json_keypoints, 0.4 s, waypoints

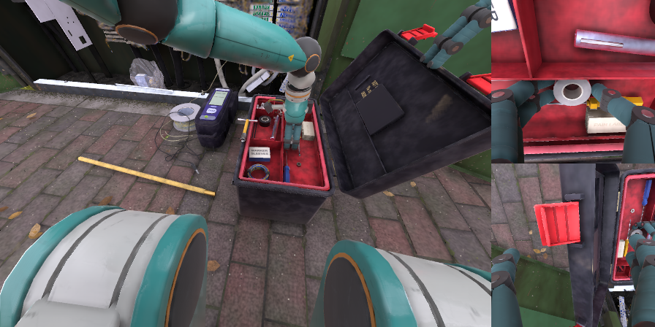R 517 -300 445, 0 0 -100, 0 100 0, 126, tips 0 -75 146, 12 74 147, -12 74 147. L 604 -60 172, 5 -9 -99, 100 -2 5, 43, tips 0 31 145, 12 -29 146, -12 -29 146. Camera 175 13 542, 63 11 -77, 17 -99 0
{"right": {"points": [517.1, -299.8, 565.4, 517.2, -373.0, 445.5, 517.1, -226.9, 445.3], "thumb": [0.0, -74.9, 145.6], "index": [11.5, 73.6, 146.7], "middle": [-11.5, 73.6, 146.7]}, "left": {"points": [598.6, -49.3, 291.5, 635.7, -60.8, 173.7, 573.0, -59.6, 170.6], "thumb": [0.0, 30.6, 145.0], "index": [11.5, -29.3, 146.1], "middle": [-11.5, -29.2, 146.4]}}

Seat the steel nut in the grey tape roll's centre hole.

{"left": {"points": [598.9, -49.9, 345.2, 636.3, -61.5, 227.4, 572.9, -60.2, 224.2], "thumb": [0.0, 31.1, 144.9], "index": [11.5, -30.7, 146.1], "middle": [-11.5, -30.0, 146.4]}}
